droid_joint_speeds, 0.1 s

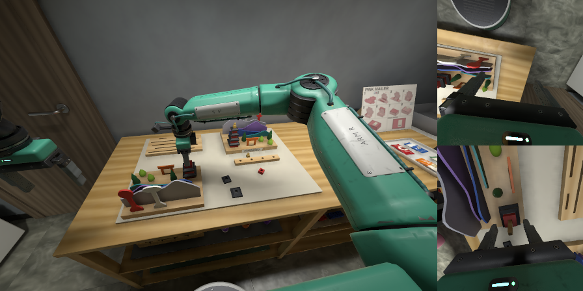R joints 105 9 -106 85 -74 78 -18, 592 46 144, 1 1 -100, 100 1 1, 58. L joints 116 74 -95 124 107 -102 51, 431 365 255, 0 0 -100, 0 100 0, 110. Torso joints 545. Base. Head -9 39. Camera 140 -11 566, 76 -13 -63, -16 -99 0

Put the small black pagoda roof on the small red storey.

[0.21, 0.19, 0.15, 0.16, 0.14, 0.21, -0.01, 0.47, 0.00, -0.01, 0.00, 0.00, 0.00, 0.00, 0.00, 0.00, 0.000, 0.000, 0.000, 0.00, 0.00, 0.00]
